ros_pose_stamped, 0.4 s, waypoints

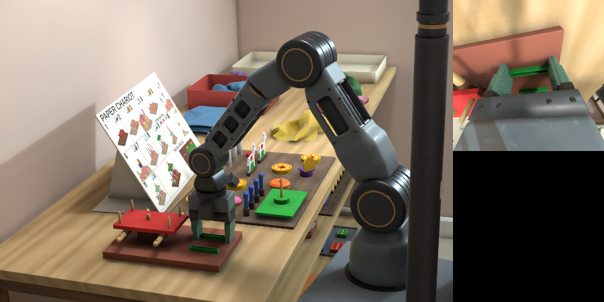R 464 -2 32, 0 0 -100, -98 -19 0, 66. Base. Camera -351 1333 815, 47 -81 -35, -87 -48 -5
pose: {position: {x: 0.4642, y: -0.0024, z: 0.0321}, orientation: {x: 0.770, y: -0.638, z: 0.001, w: 0.000}}
gripper: {position: 0.0660}
base: {forward: 0.0000, left: 0.0000, turn_left: 0.000}

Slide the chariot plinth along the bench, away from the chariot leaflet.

pose: {position: {x: 0.4265, y: -0.0077, z: 0.0342}, orientation: {x: 0.761, y: -0.649, z: -0.001, w: -0.001}}
gripper: {position: 0.0559}
